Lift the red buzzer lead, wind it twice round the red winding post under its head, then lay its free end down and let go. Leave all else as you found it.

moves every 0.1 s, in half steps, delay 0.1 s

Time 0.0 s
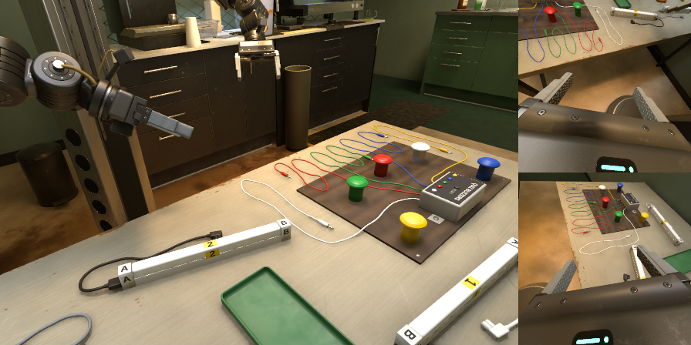C530 R458554390583552518539467414110e377474340 L493555496505562422400499492110e462495604

hold
B501500496
B504500485
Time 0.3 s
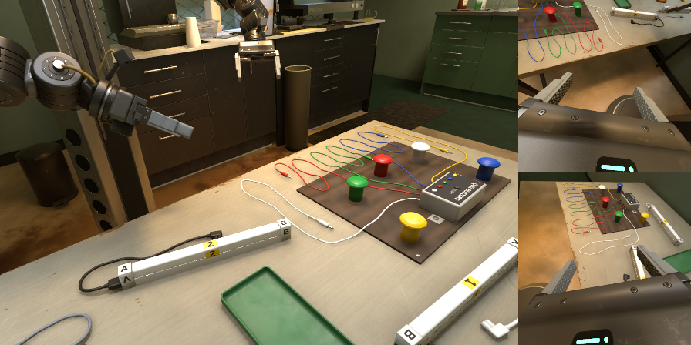C530 R458554390583552518539467414110e377474340 L493555496505562422400499492110e462495604

B508500469
R500502497 L502500496 B512499454
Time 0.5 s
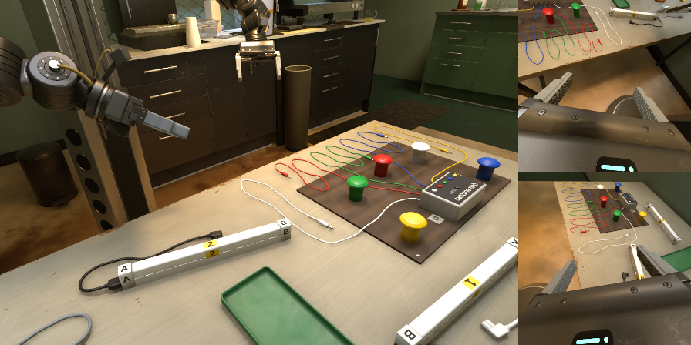C530 R456554388584552515537467413110e375474340 L494555494503562422400499495110e464495603

R499502496 B516499441
B519499432
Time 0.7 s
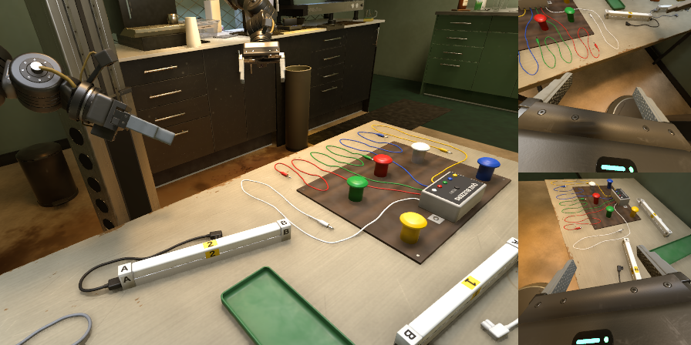C530 R451554381585552509530467411110e368474339 L497555484498562422400499502110e473495597

B520499427
R498500499 L498500499 B521499424
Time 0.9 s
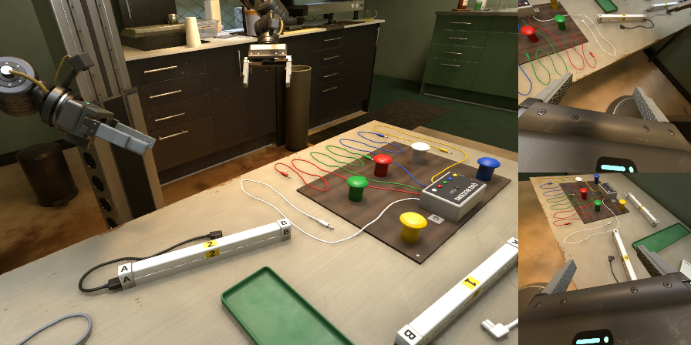C530 R443554373585552501521467408110e357474340 L499555471490562422401499512110e486495586

B520499425
B519499429
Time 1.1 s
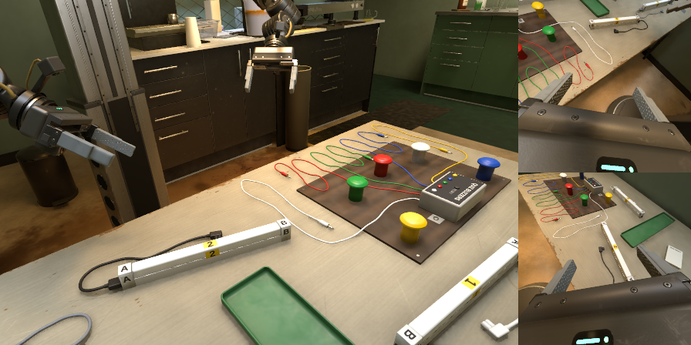C530 R434554365585552492511467406110e344474342 L500555456482562424403499523110e499495572

B517499438
B514499450
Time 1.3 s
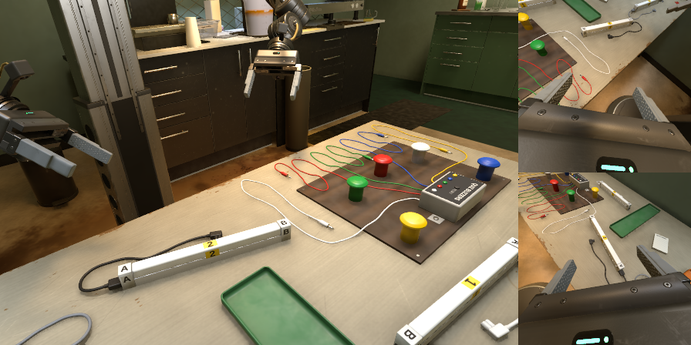C530 R424554359583552483502467406110e332474345 L499555443474562426405499532110e511495558

L501500503 B510500464
R503498503 B506500479
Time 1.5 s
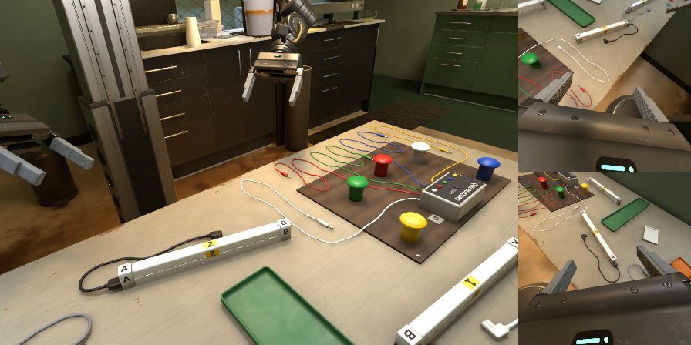C530 R418555355582552478496467406110e324474348 L498555434469562428408499539110e518495547

hold
R503498503 L500498504
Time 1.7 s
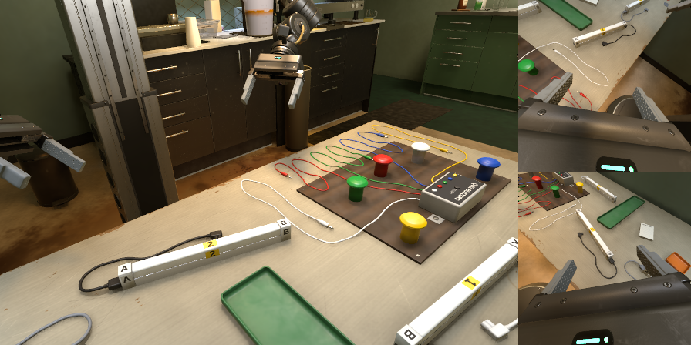C530 R416554354582552476493467406110e320474349 L498555431467562429409499541110e521495541

hold
hold
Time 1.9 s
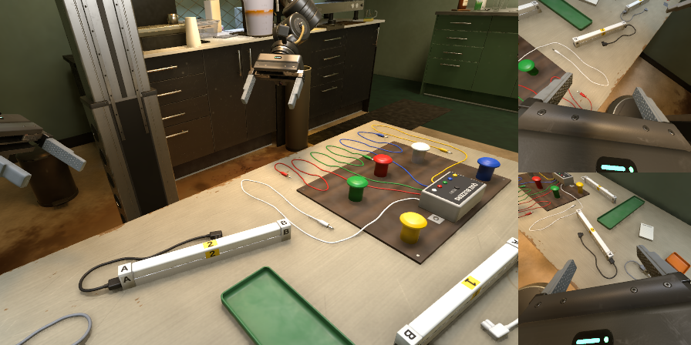C530 R416554355582552476493467406110e320474350 L498555431467562429409499541110e522495541

hold
R497500497 L502504496502494501487
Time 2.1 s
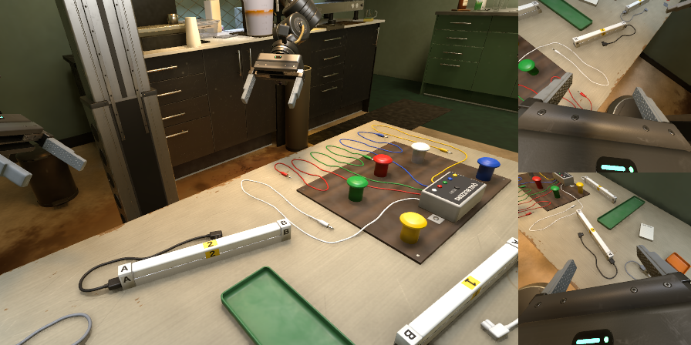C530 R416554355582552476493467406110e320474349 L498555431467562429409499541110e522495541

R493500495 L504510495504486500475
R490500494 L505518493506478500500
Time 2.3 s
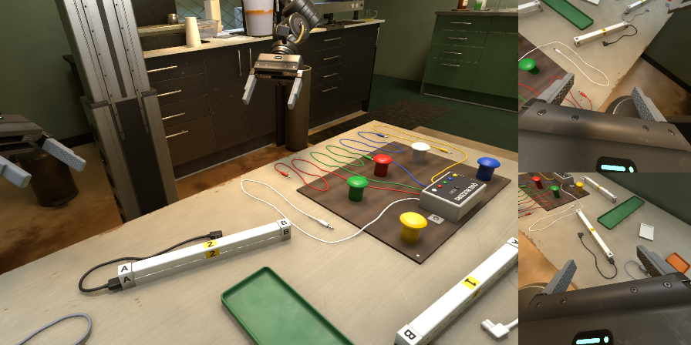C530 R416554354582552476493467406110e320474349 L498555431469563428408498538097e521495541

R489500491 L506522490508472501482
R487500490 L507526488510468502500
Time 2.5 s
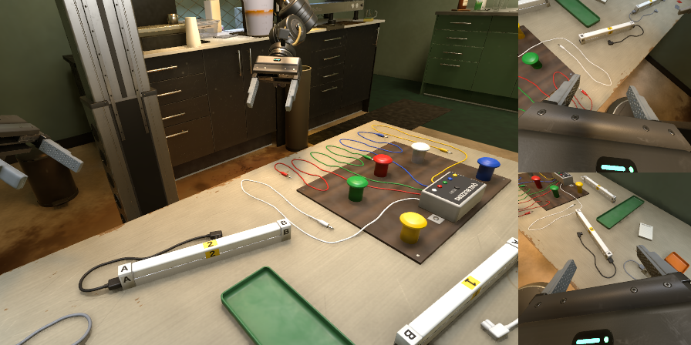C530 R415554353582552476493467406110e320473349 L499557430475564428405497531078e520497542

R488500488 L510528487513466501487
R486500488 L510530487513464501500
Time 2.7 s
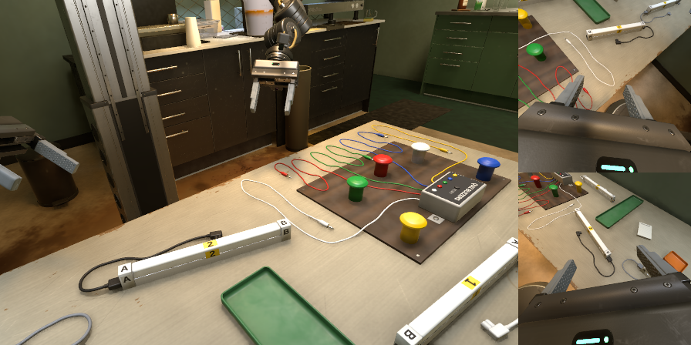C530 R413554352582552476493467406110e319472349 L499560429483567428402496519065e517499541

R484500487 L510530487513464501488
R482500486 L509530489511464500500
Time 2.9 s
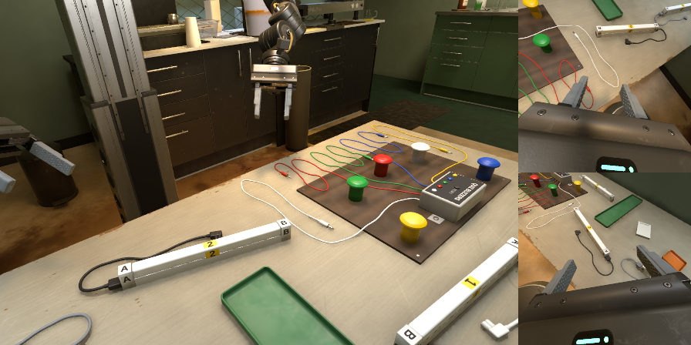C530 R412554351582552476493467406110e318472350 L500563428491570429400494507052e514502540

R482500486 L509528489511464500487
R483500484 L508530490513464501500
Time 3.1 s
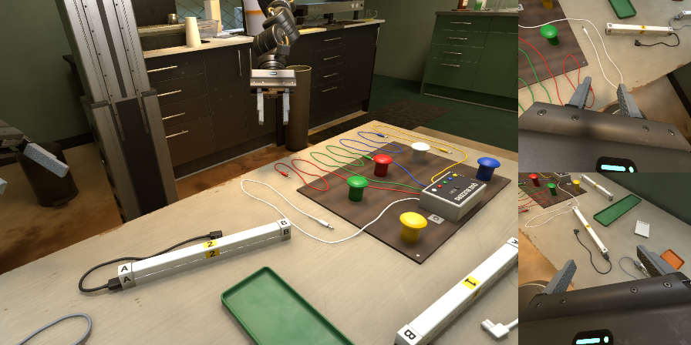C530 R410554350582552476493467406110e317470350 L502566426500573431400494494041e510506538

R483498484 L508530490513464501487
R483500484 L510530491513462501500
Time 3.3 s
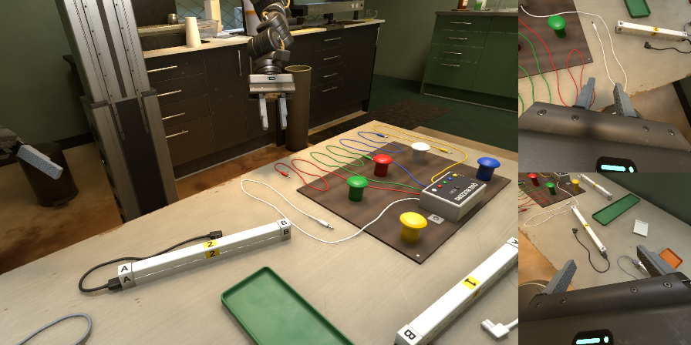C530 R408554348582552476493467406110e316470350 L502569425508576435402494481028e506509537

R484500487 L509530493513464501500
R484500487 L509530493513464501500
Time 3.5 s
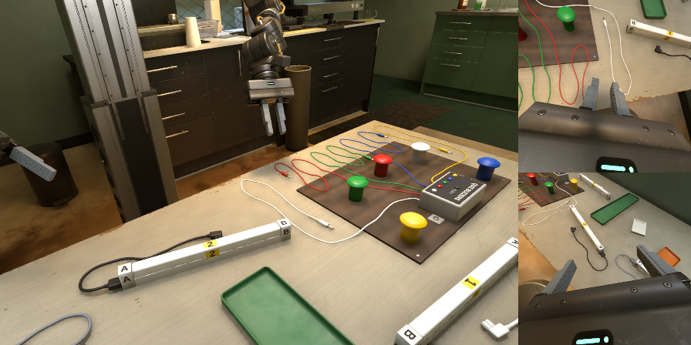C530 R407554346582552476493467406110e315468350 L503572425516579440405495468022e502512534

R484500487 L509528493512464498500
R484500487 L509528495512466498500
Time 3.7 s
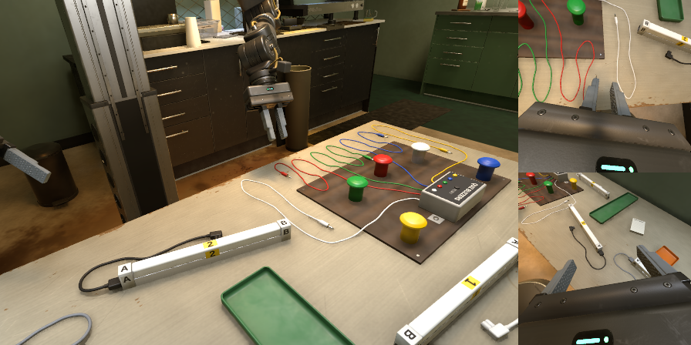C530 R405554345582552476493467406110e314468350 L504575424522581446410496457022e498515531

R486500488 L508526497511468500500e467520465
R487500490 L505520498508476501500
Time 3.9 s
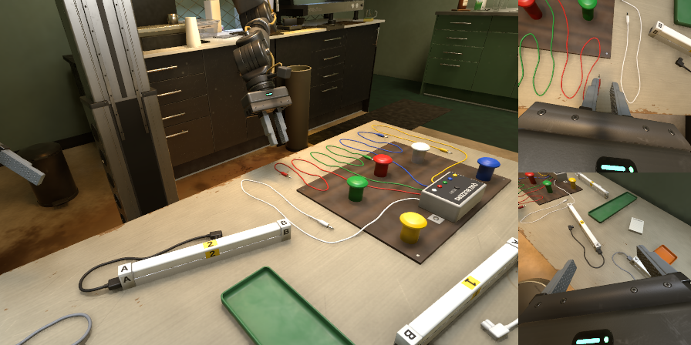C530 R403554344582552476493467406110e313467350 L505578423528583452416498447022e494518527

R489500491 L503514499506482500500
R490500492 L504508500504488500500
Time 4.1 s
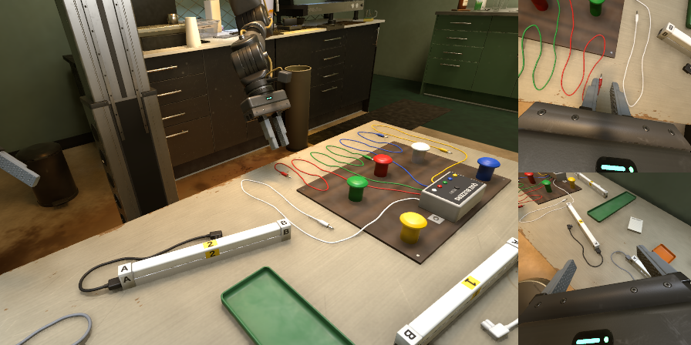C530 R402554343582552476493467406110e312466350 L505580423531584457420499440022e491519524

R492498492 L503504499503492499500
L502502501
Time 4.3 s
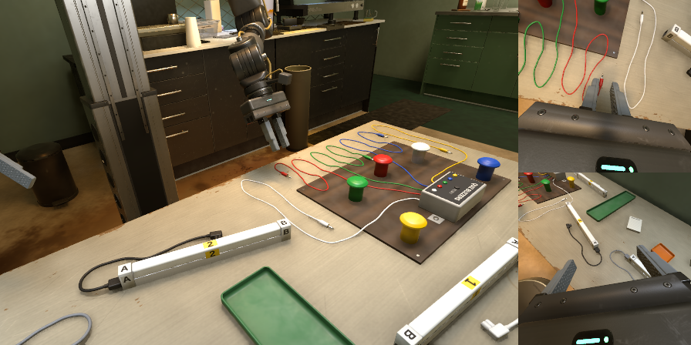C530 R401554342582552476493467406110e312466350 L506581423533585459423500437022e491520522

hold
hold
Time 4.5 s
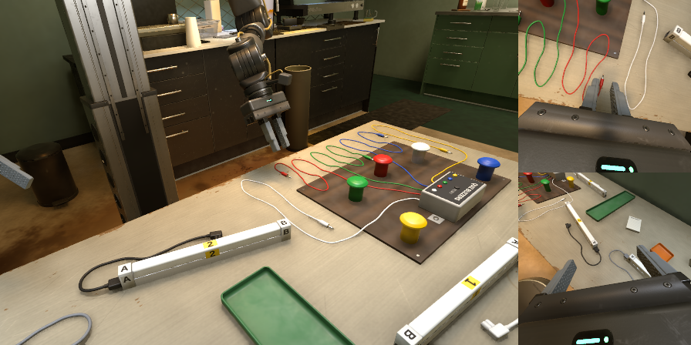C530 R401554341582552476493467406110e311465351 L506581423534585460423500436022e491520521

L500500500
hold
L503508497
L508520492
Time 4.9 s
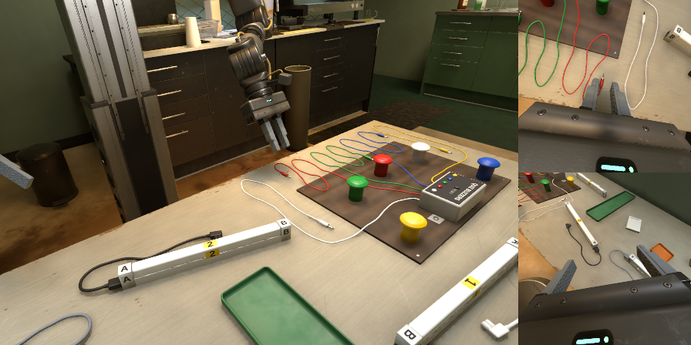C530 R401554341582552476493467406110e311465351 L506581423534585460423500436022e491520521

L512536488500502500500
L514552486
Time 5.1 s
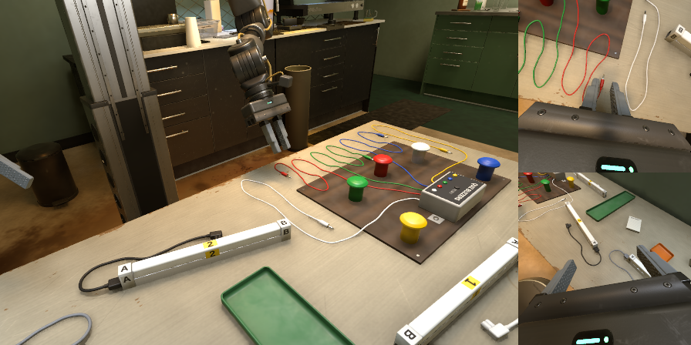C530 R401554341582552476493467406110e311465351 L507583422534585460423500436022e491520520

L514556488498502499500
L508550492e486508481
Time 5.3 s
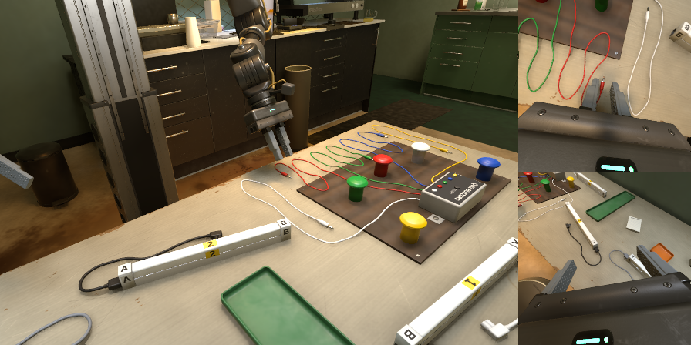C530 R401554341582552476493467406110e311465351 L508588421534585459423501437022e490521518

L504540495
L501532498
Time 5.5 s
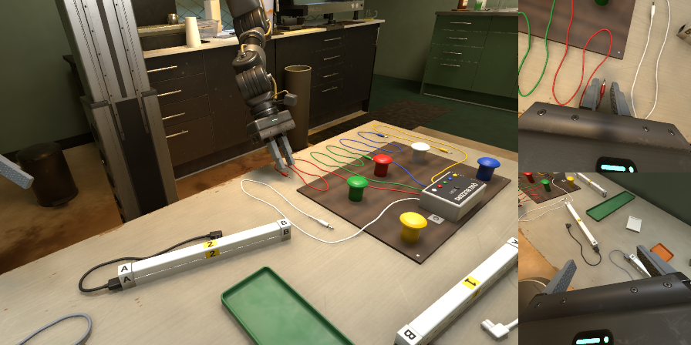C530 R401554341582552476493467406110e311465351 L509593420534585459422500437022e489521516

L501518498
L500508500
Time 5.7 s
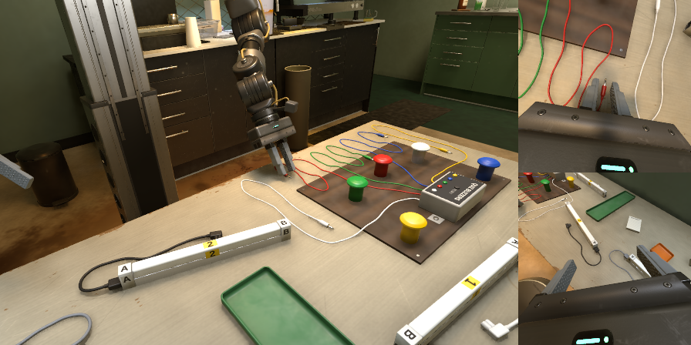C530 R401554341582552476493467406110e311465351 L509597420534585459422500437022e488522515

hold
L502500501
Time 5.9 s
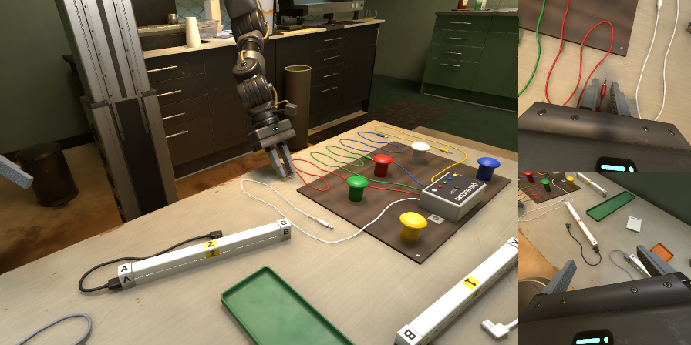C530 R401554341582552476493467406110e311465351 L509598419534585459422500437022e488522514

L502500501500500500478
hold
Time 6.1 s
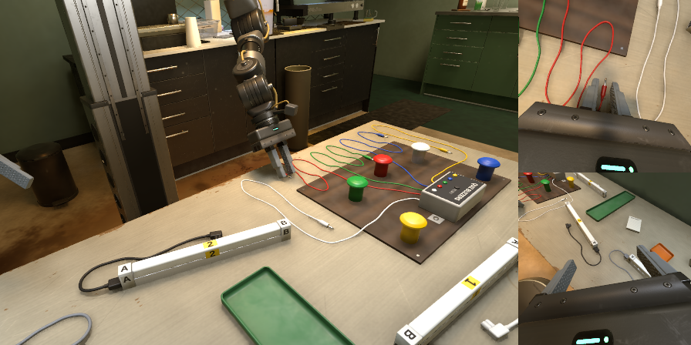C530 R401554341582552476493467406110e311465351 L509598420534585458422500437022e488522514

L500500500
hold
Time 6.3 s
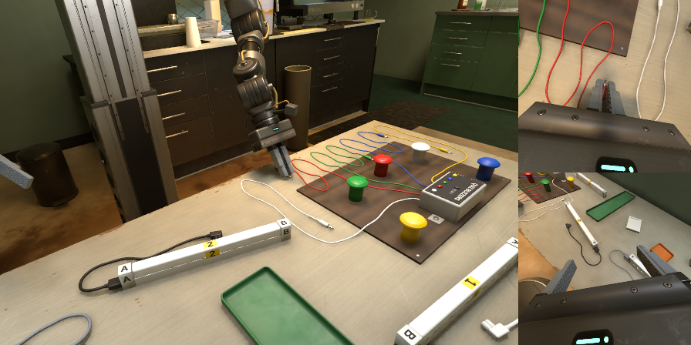C530 R401554341582552476493467406110e311465351 L509598420534585459422500437008e488522514

hold
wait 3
L500480500
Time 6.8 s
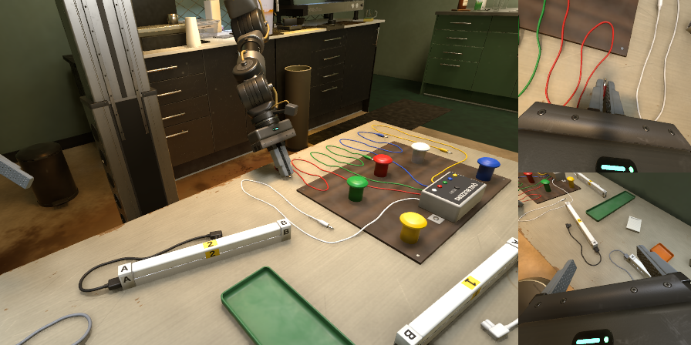C530 R401554341582552476493467406110e311465351 L509598420534585459422500437007e488522514

L502456501
L506428500
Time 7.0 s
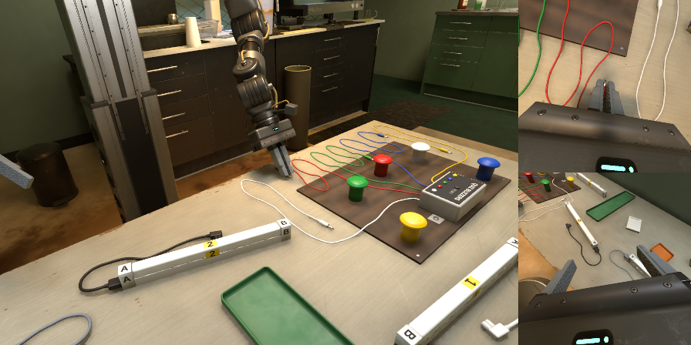C530 R401554341582552476493467406110e311465351 L509597420534585458422500437007e488522515

L508408501500498500500e516492524
L516392504498496499500e516490524
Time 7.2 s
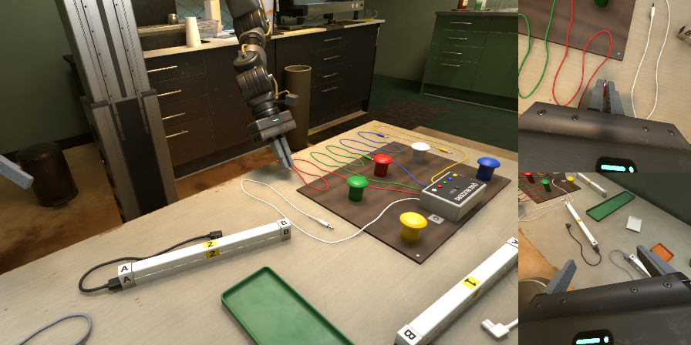C530 R401554341582552476493467406110e311465351 L510590420534584458422500437007e490521517

L519388506498496499500e515490521
L529386508496496498500e512492518
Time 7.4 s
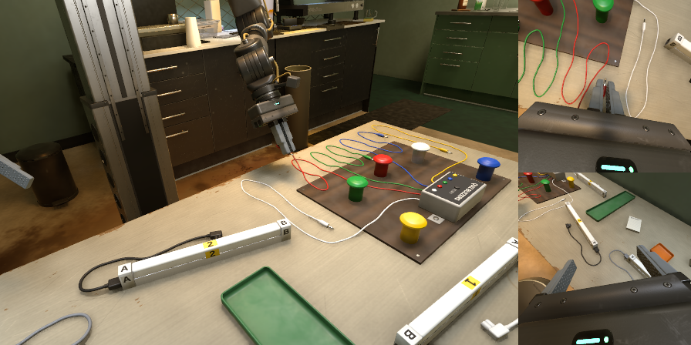C530 R401554341582552476493467406110e311465351 L511579420534584458423500436007e492520519

L537390509496494498500e492504510
L549392512497494497500e456518497
